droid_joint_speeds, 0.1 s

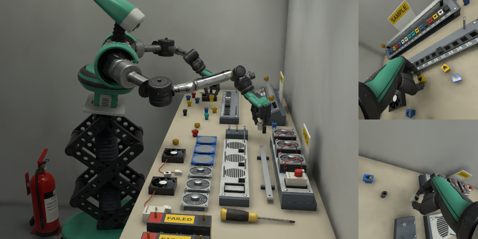R joints 75 56 -59 80 44 -79 60, 635 -425 936, 1 0 -100, 77 -64 1, 8, tips 15 29 124, 15 61 125, 7 44 67, -10 40 59, -21 40 54. L joints 94 39 -88 115 50 -81 77, 509 48 932, 0 0 -100, -100 4 0, 8, tips 15 -30 124, 16 -62 125, 7 -44 67, -10 -40 59, -21 -40 54. Torso joints 226. Base. Camera 157 -2104 1509, 8 95 -31, 100 -9 -1

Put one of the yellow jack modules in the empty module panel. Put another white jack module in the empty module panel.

[0.16, -0.19, 0.07, 0.35, -0.01, -0.43, 0.09, 1.00, 0.000, 0.000, 0.000, 0.000, 0.000, 0.000, 0.000, 0.001, -0.016, 0.000, 0.000, 0.000, 0.000, 0.000, 0.000, 0.13, 0.29, 0.23, -0.44, 0.47, 0.36, -1.01, 1.00, 0.000, 0.000, 0.000, 0.000, 0.000, 0.000, 0.000, 0.000, 0.000, 0.000, 0.000, 0.000, 0.000, 0.000, 0.000, 0.000, 0.000, 0.000, 0.00]
